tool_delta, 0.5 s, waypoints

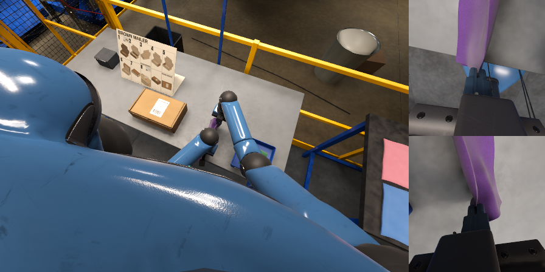R 83 798 432, -9 99 4, -90 -10 42, 2. L 0 798 253, -9 100 4, 90 9 -42, 2. Base. Camera 896, 0 92 40, 100 0 0

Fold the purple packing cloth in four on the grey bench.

R499468519493501499498 L500532519506500499498 B500500500
